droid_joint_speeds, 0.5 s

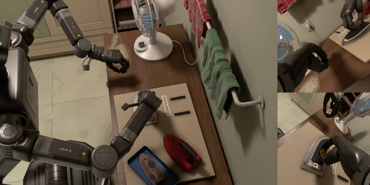R joints 77 23 -82 74 102 -60 -48, 520 -14 51, 0 0 -100, 0 100 0, 21, tips 15 29 124, 24 64 126, 6 64 125, -10 40 61, -21 40 56. L joints 96 66 -123 130 2 -50 95, 455 214 73, 36 -8 -93, -90 21 -37, 20, tips 15 -29 124, 23 -62 126, 6 -65 126, -10 -41 64, -21 -39 58. Torso joints 286. Camera 422 -836 1343, 6 58 -82, 98 -19 -6

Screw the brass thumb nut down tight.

[0.08, 0.14, -0.24, 0.62, -1.35, 0.22, 2.45, 0.94, 0.000, 0.000, 0.000, 0.000, 0.000, 0.000, 0.000, 0.000, 0.000, 0.000, 0.000, 0.000, 0.000, 0.000, 0.000, 0.00, 0.00, 0.00, 0.00, 0.00, 0.00, 0.00, 0.83, 0.000, 0.000, 0.000, 0.000, 0.000, 0.000, 0.000, 0.000, 0.000, 0.000, 0.000, 0.000, 0.000, 0.000, 0.000, 0.000]
